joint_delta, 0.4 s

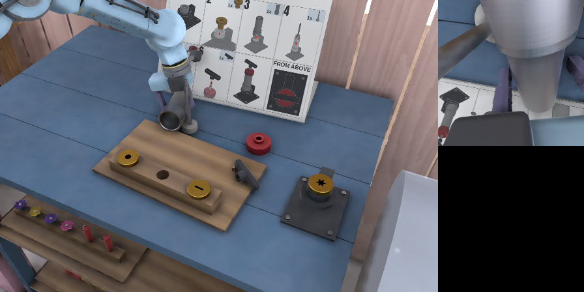R joints -30 71 -22 61 -7 55 133, 715 186 840, 14 -21 -97, -75 62 -25, 64. Torso joints 584. Camera 385 -581 1483, 34 63 -69, 87 -48 -1

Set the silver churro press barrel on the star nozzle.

R496500500507503493505460
